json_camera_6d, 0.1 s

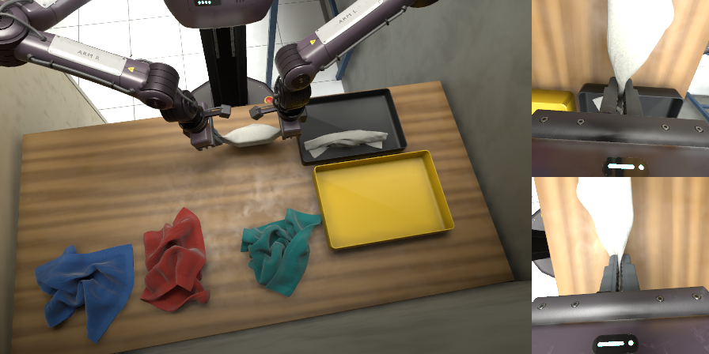R -133 -103 1001, 30 27 92, 14 94 -32, 4. L 55 -125 1018, -3 33 94, -15 -94 32, 7. Base. Camera 1012, 3 -33 -94
{"right": {"position": [-0.133, -0.103, 1.001], "rotation": [0.943, -0.229, -0.244, 0.145, 0.937, -0.319], "gripper": 0.004}, "left": {"position": [0.055, -0.125, 1.018], "rotation": [-0.988, 0.133, -0.080, -0.151, -0.936, 0.317], "gripper": 0.007}, "base": [0.000, 0.000, 0.000]}

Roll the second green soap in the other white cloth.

{"right": {"position": [-0.102, -0.112, 0.997], "rotation": [0.939, -0.241, -0.246, 0.154, 0.932, -0.327], "gripper": 0.000}, "left": {"position": [0.085, -0.136, 1.014], "rotation": [-0.988, 0.133, -0.077, -0.151, -0.937, 0.316], "gripper": 0.005}, "base": [0.000, 0.000, 0.000]}
